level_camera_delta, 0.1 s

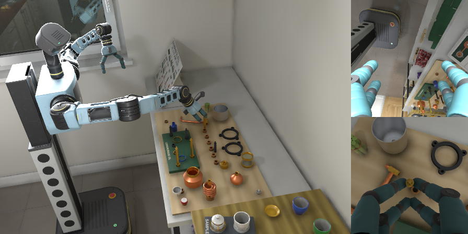R 56 1013 1436, 44 86 24, 47 0 -88, 6, tips 18 -10 130, 19 12 130, -19 6 131, -19 -4 131. L -421 852 1744, 13 94 -32, 93 0 38, 99, tips 19 58 131, 19 -57 131, -19 -57 131, -19 57 131. Base. Camera 1110, -4 57 82, 100 8 0

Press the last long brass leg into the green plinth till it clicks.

R500496499500500500494t500529481i500459467m500460464r500541462 L500500500500500500501t500500500i500500500m500500500r500500500
